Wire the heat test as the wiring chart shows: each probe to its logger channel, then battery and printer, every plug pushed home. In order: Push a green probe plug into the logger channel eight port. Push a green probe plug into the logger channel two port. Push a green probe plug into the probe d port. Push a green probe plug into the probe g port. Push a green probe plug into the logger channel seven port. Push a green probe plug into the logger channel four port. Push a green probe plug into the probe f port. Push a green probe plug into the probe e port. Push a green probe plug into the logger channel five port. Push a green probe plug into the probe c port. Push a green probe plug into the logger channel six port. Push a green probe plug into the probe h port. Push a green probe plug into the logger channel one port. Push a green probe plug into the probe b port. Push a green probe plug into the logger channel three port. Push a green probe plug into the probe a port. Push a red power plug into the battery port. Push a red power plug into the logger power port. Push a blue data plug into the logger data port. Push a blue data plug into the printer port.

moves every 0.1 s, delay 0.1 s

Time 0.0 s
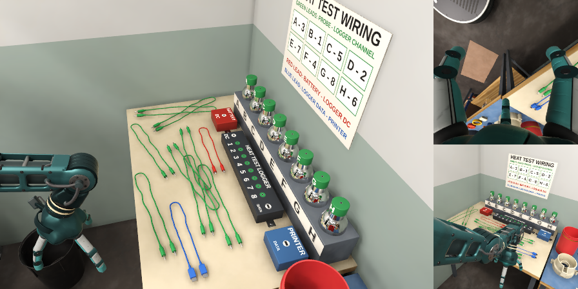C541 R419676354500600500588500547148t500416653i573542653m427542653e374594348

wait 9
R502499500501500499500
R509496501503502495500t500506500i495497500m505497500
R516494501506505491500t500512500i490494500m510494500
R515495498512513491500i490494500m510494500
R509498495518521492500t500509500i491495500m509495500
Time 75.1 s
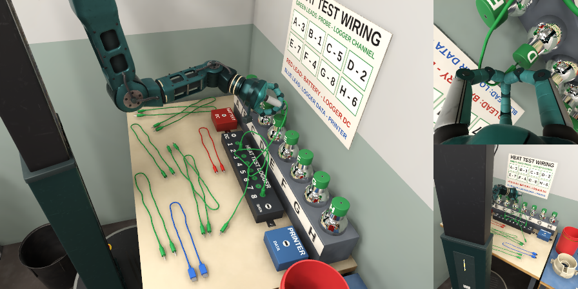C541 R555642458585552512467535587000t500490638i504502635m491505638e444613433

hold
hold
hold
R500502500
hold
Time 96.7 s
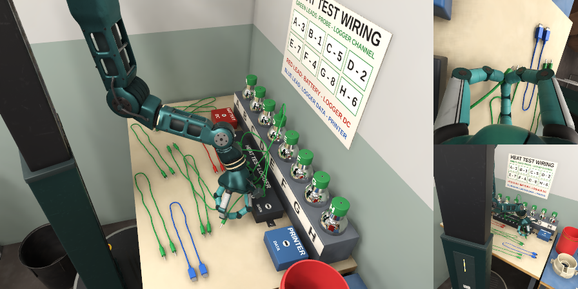C541 R510690387476585453404474502007t500487637i507504634m488507636e446613426

R500511500t499515487m518486481
R501513500m518486481
R501514500m518486481
R500514500i490494493m518486481
R500512500m518485481
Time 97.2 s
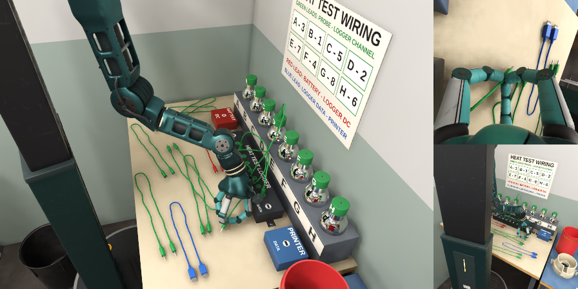C541 R510697387475585453404473502006t500487637i507504634m488507636e450613426

R500507500m518485480
Ri491495495m518485481
R499502500t499517485i489494494m520484477
Rt499519483i488493494m522483474
Rt499519482m523483473
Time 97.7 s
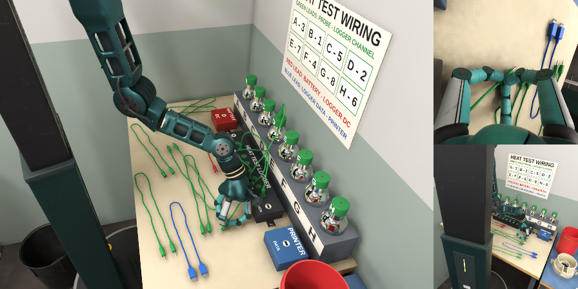C541 R510699387476585453404474502001t500490635i504502631m491505634e451612425

Rt500514489i487492490m518490485
Rt500513490i488493490m517490486
Rt500511492i491495493m514492489
Rt500502497i500500499m505497496
Rt500494500i510505504m496503500
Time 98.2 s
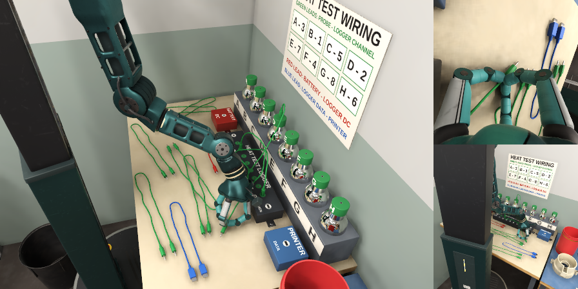C541 R510699387476585453404474502001t500489636i504502632m491505635e451612425

Rt500492501i512507505m493504502
Rt500492501
Rt500496501
Rt500499500
hold
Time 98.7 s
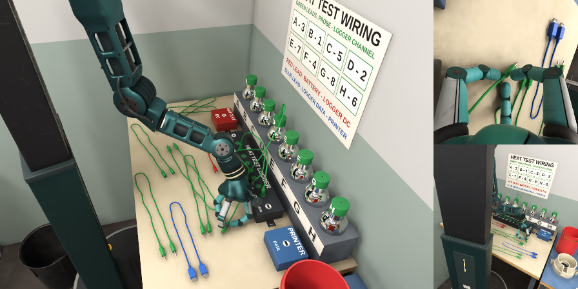C541 R510699387476585453404474502020t500481636i516509636m484509637e451612425

hold
hold
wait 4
R501496502
R503491505
R504488507
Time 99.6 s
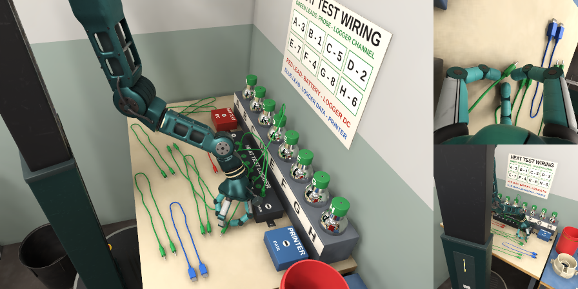C541 R511697388476585453404474502020t500481636i516509636m484509637e450613426

R504488508
R504487508
R504487507
R503491505
hold
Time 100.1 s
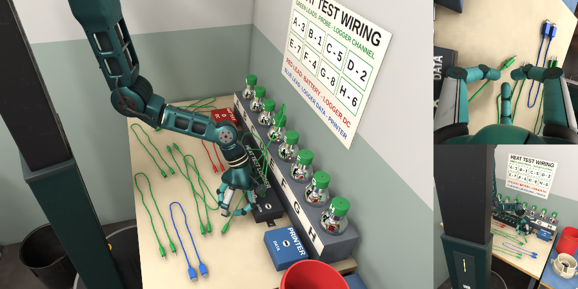C541 R513690392476585453404474502020t500481636i516509636m484509637e448613427

hold
hold
hold
R498505494500499500500
R495510488500498500500
R493512486500497500500
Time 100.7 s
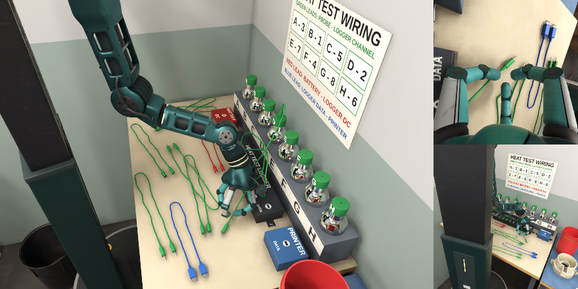C541 R511693389476585453404473500020t500481636i516509636m484509637e448613426

R494512487500497500500
R496512492
R499511498
R500509500
R500507500
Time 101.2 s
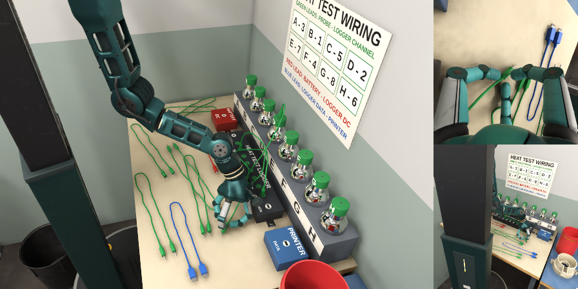C541 R510699386477585452404473498020t500481636i516509636m484509637e450613425

R500504500
hold
hold
hold
Rt500503500i498499500m502499500
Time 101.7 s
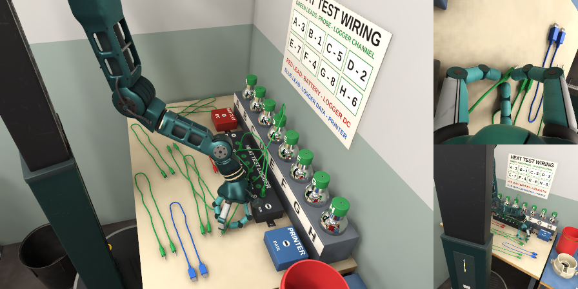C541 R510699386477585452404473498020t500482636i516509636m485509636e450612425

Rt500505500i496497500m504498500
Rt500505500
Rt500504500i496497500m504498500
Rt500504500i495497500m504498500
Rt500499500i500500499m504498500
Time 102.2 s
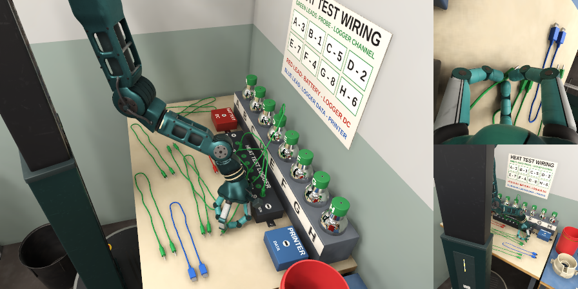C541 R510699386478585452404474498010t500487637i512507637m488507636e450612425

Rt500500499i499499499m501499499
Rt500502498i497498498m504498497
Rt500503498i496498498m503498497
hold
hold
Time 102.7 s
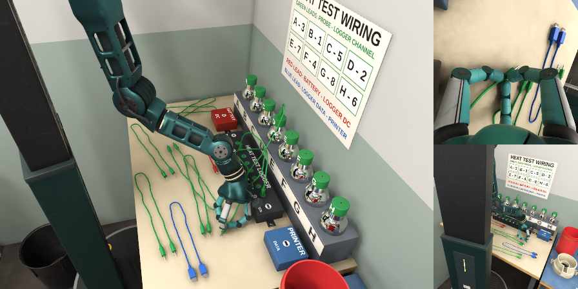C541 R510699386478585452404474498008t500487636i510506635m489506636e450612425

R499498500t500503498
R499495500
R499493500t500503498i498499499m504498497
R500491500t500504498i497498499m504497497
R500488500i497498498m505497496
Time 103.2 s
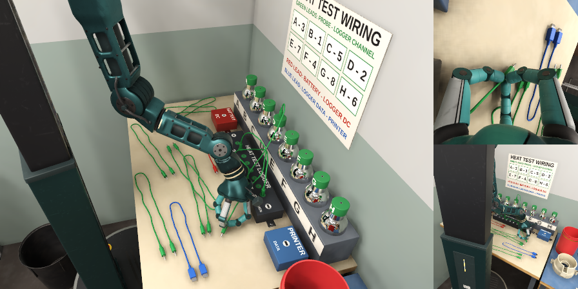C541 R510696386478585452404474498005t500488636i508504634m490506636e448613426

R500486500t500504498i496498498m506497496
R500486500t500505497i496498498m507496495
R500486500t500505497i496498498m508496495
R500490500t500506497
Rt500507496i495497497m509495494
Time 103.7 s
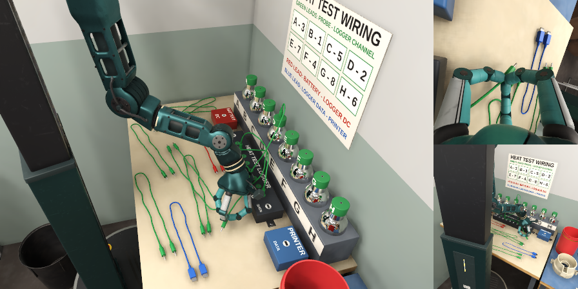C541 R510690386478585452404474498002t500489636i505503633m491505636e445613426

Rm510494492
Rt500508495i494496496m511494492
R501498500t500509494i493496495m512493491
R504488499499499498500
R508475497498499496500t500510493i492495493m513492489
R512467496498499493500
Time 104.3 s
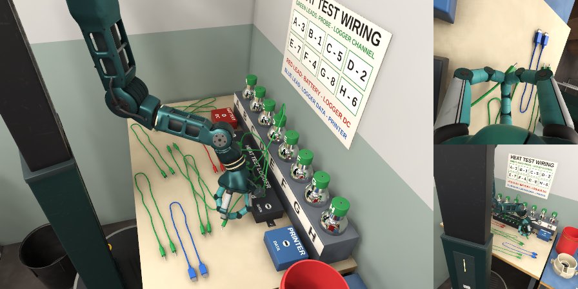C541 R511686386480585451403476498001t500490636i505503633m491505637e444613427

R517462495498500490500t500511492i490494492m515492488
R520460494499503486500
R522460493500507482500t500512491i489494491m516491486
R520465494503512479500
R518471496507516477500t500513490i488493490m517490485
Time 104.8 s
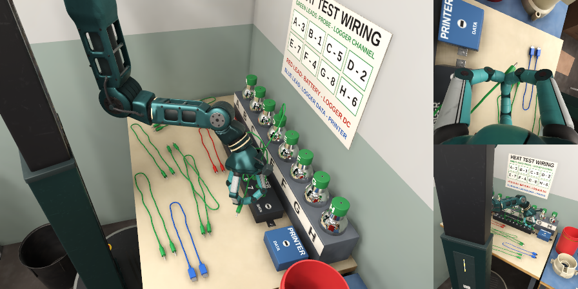C541 R522665383499587451400501505001t500490636i505503633m491505637e441614427

R516477497511518477500t500514490i487493489m518490484
R517479498513518477500t500514489i487492488
R519478500513517478500t500515489m519489483
R522475502513516479500t500515488i486492487m520489482
R525473503513515480500t500516488i485491486m520488481
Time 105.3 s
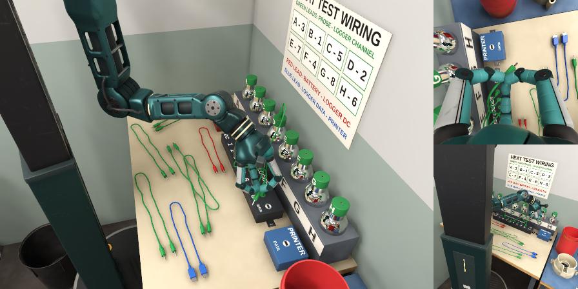C541 R534651383526592469418538543001t500490637i505503634m491505637e441613427

R527472504513514481500t500516487i484491485m521488480
R527474505514513480500t500517486m521488479
R526477506515513480500t500516488i485491486m520488481
R526479506517513480500t500517487i484491485m521488480
R528480507517512480500t500516487i485491486m520488481
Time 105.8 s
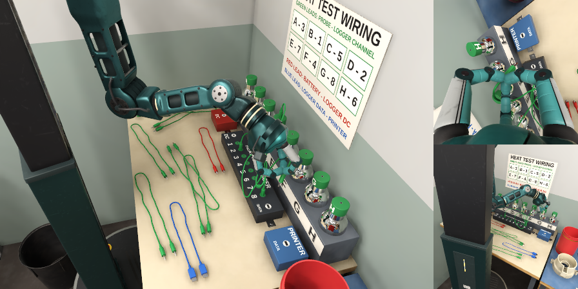C541 R547639386550585483446546570001t500490637i505503634m491505637e447613425

R531483508516511481500t500516487
R534488508515510483500
R536498509512507487500
R534509509508504491500
R526516508504502495500t500517486i484491484m521488479
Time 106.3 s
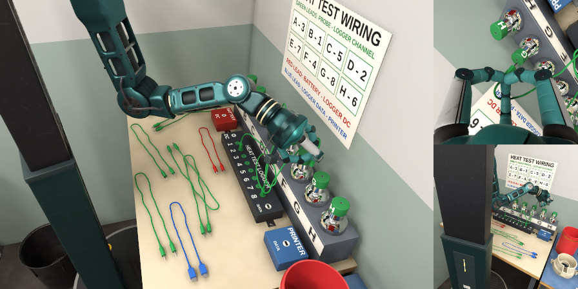C541 R566633390571570493472537589001t500490637i505503634m491505637e457611424

R517518506t500519484i482489482m523486476
R508512503t500518485m523487477
Rt500516487i485491486m520488481
R499500500
hold
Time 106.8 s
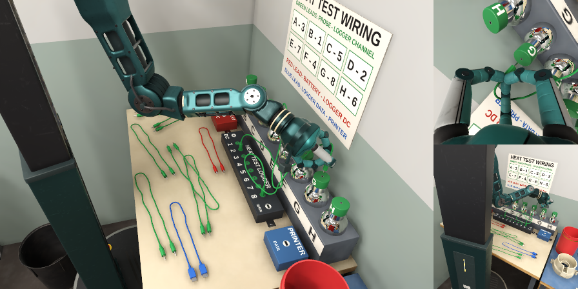C541 R572639393573568494474536590001t500490637i505503634m491505638e460610424

hold
hold
hold
R499501499
hold
hold
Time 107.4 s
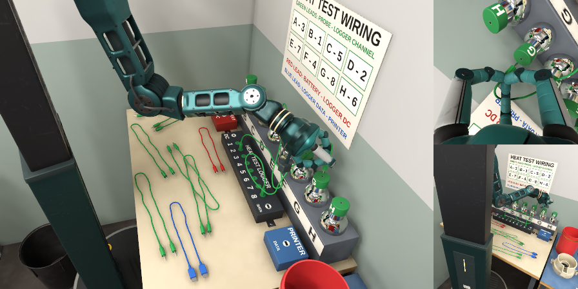C541 R572639392573568494474536590001t500490637i505503634m491505638e460610424

hold
R500502501500500499500
R500504501
R500506501500500499500
R500506500
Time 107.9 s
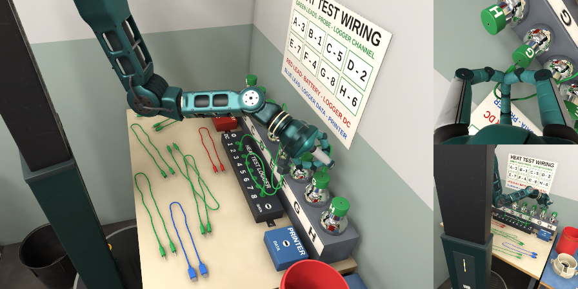C541 R572641393574567494474536590001t500490637i505503634m491505638e460610424

R500508500
R500508500
R500505500
Rt500517486i484491484m522488479
Rt500519484i482489482m524486476
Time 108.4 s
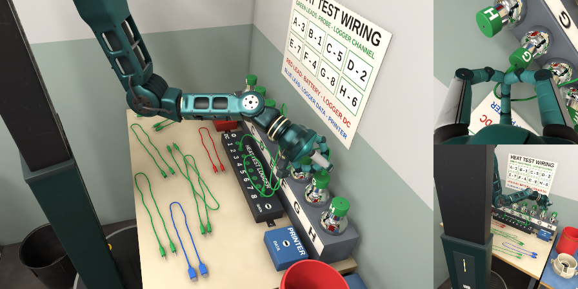C541 R572643393574567494475536590001t500490637i505503634m491505638e460610424

Rt500521482i480488478m525485472
R500503500t500521481i479488477m526485471
R500506500
R500510500
R500512500
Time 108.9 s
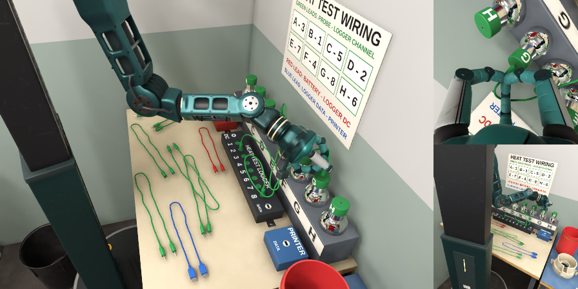C541 R572644393575566494475537590000t500490637i504502634m491505637e460610424

R499514500
R499514500
R500510500
R500506500
R499502500
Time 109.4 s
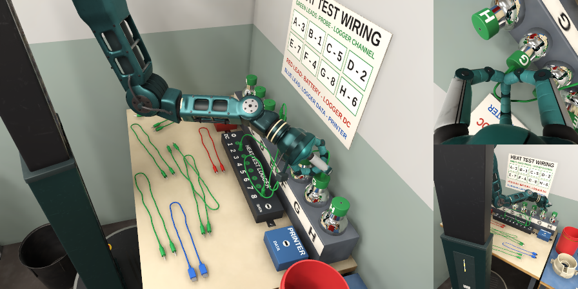C541 R572646393575566494475537590000t500490637i504502634m491505637e460610424

R500499500
R500497500
hold
Rt500520483i481489480m525486474
Rt500521481i479488477m526485471
hold
Ri479488477
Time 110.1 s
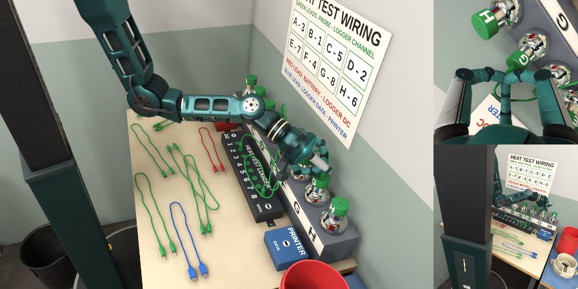C541 R572646393574567494474536590000t500490637i504503634m491505638e460610424

Rt500515486i486492485m520488479
Rt500502495i499500496m506497492
R499498500t500493500i510506502m495503498
Rt500491500i511506503m492504499
Rt500490501m491505500
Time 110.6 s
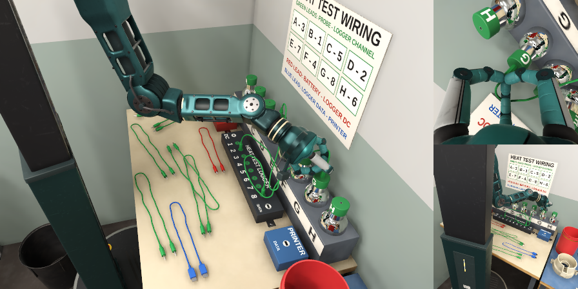C541 R572645392574567494475536590010t500485636i511506635m489506635e460610424

Rt500496500i505503502m492505501
hold
Rt500501500m496502501
hold
R500499501m498501502
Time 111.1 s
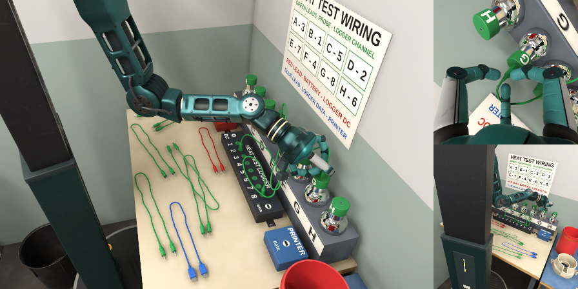C541 R572645392574567494475536590022t500481637i516509637m482510636e460610424

Rm499501502
R499498501m500500502
R490490501499500500500
R480483502497499501500
R469488504492498503500m501500500
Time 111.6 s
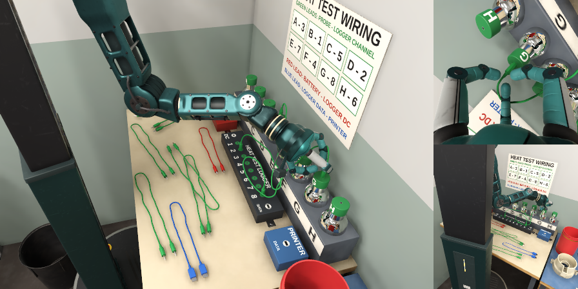C541 R568641393574567493474538589022t500481637i516509637m482510638e455611425

R461498505487496505500
R458509506482494507500m502499499
R459517507479492508500
R461520507478490508500
R463520506478488508500
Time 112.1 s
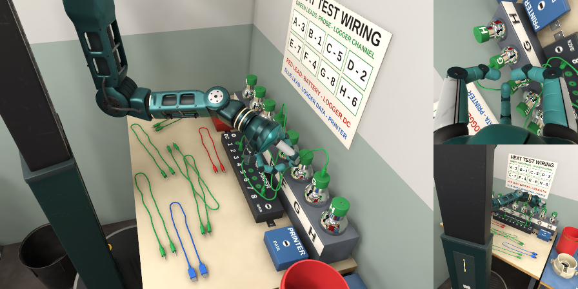C541 R544647396566571477455562564020t500481637i516509637m484509637e434614428

R463520506478485509500
R464520505479484509500
R465520503480483509500
R467521502481482511500
R469523499482482514500
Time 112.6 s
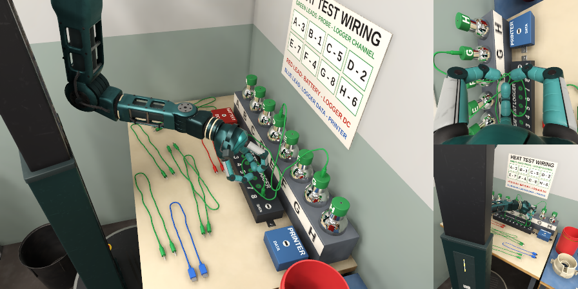C541 R525658397561573469429568520020t500481637i516509637m484509637e416611432

R471523497483483516500
R474521495484486516500
R476519495485488516500
R476519495485489518500
R475521495484487520500
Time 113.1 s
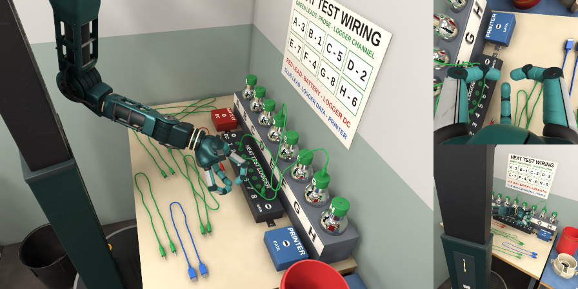C541 R512668395548578461413546485020t500481637i516509637m484509637e411609439

R475522496485485522500
R477522497486484523500
R477521498486484524500
R478521499487483524500
R479521499490484523500
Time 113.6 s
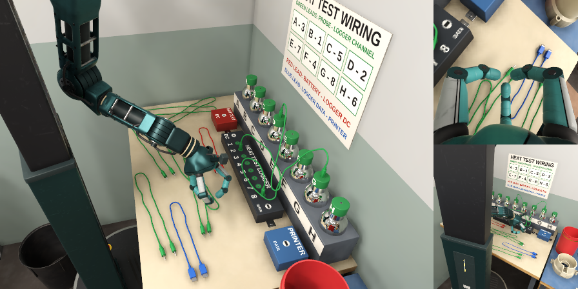C541 R498680393527582450413499451020t500481637i516509637m484509637e412609440

R481520497492487521500
R486519495493490516500
R491520495495493511500
R495516496498496506500
R499507498
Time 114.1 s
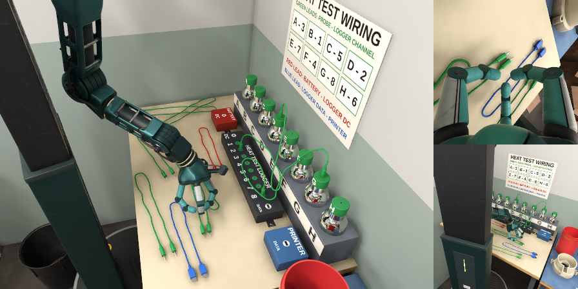C541 R491690391515582444426472439020t500481637i516509637m484509637e416610438

hold
hold
hold
R499500492497500513500
R497500483494501526500
R498499478493503531500
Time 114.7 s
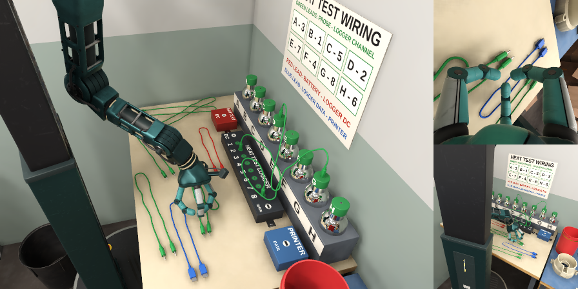C541 R490691388505581442431461440020t500481637i516509637m484509637e422612434

R497499479493503529500
R498501487495502518500
R499505496498501507500
R499507500
R500507501
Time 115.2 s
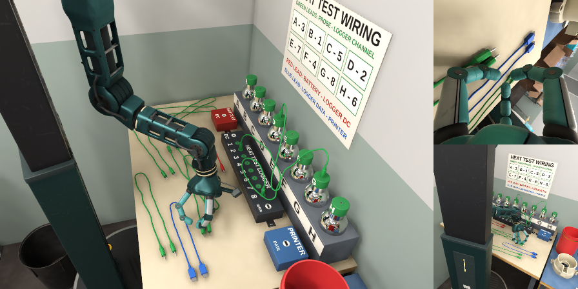C541 R489692381476573435446435446020t500481637i516509637m484509637e435614429

R504507502
R509506502
R510503503
R508501504
R506501505
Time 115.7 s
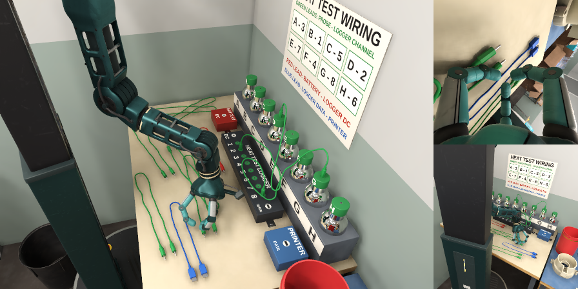C541 R492694383477573436446435446020t500482636i516509637m484509637e438614428

R506501504501500498500
R503502503502500491500
R499504502504500484500
R497505502505500480500
R497505502504500479500
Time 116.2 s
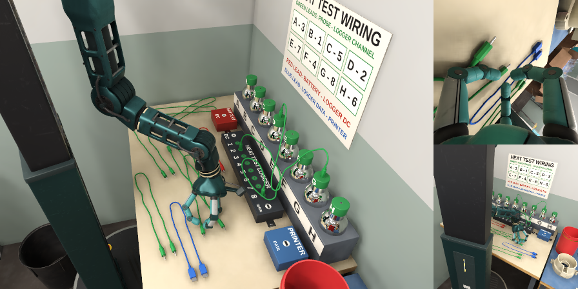C541 R494696385488578439437447444020t500482636i516509637m484509637e431613430

R497506502504499480500
R497506501504499481500
R498505500502500488500
R500504500
R501503500
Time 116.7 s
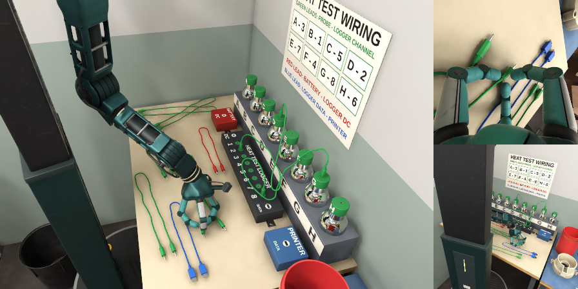C541 R493699385513582444425471441020t500482636i516509637m484509636e424612436

R500503500500500500500
hold
hold
Rt500505500i495497500m504498500
hold
hold
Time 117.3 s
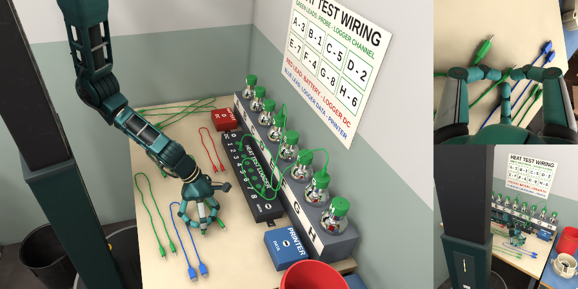C541 R493699385512582444425471441014t500485636i513507637m487508636e424612436

R501502500t500504500i495497500m504498501
Rt500504500i495497500
Rt500499500i499500500m500500501
Rt500501498i497498497m502499497
Rt500502497i496498496m504497496
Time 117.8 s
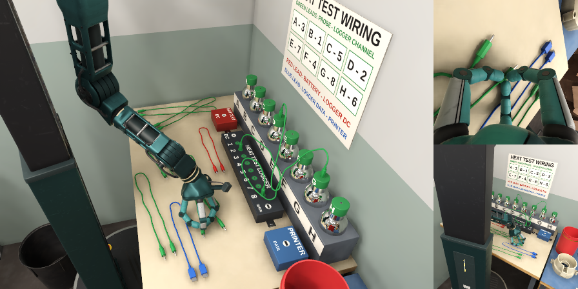C541 R493699385513582444425471441009t500487637i509505637m488507637e424612435

hold
Rt500503498
Ri498499500
Ri499500501
hold
